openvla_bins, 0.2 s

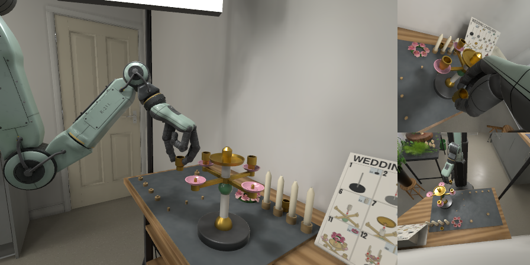R -56 74 621, -3 98 18, 98 7 -20, 20, tips 20 36 148, 31 75 150, 8 75 150, -13 51 68. Base. Camera 1277, 3 -98 -18

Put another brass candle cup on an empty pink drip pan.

146 125 98 128 128 128 13 128 128 128 128 128 128 128 128 128 128 128 128 128 128 128
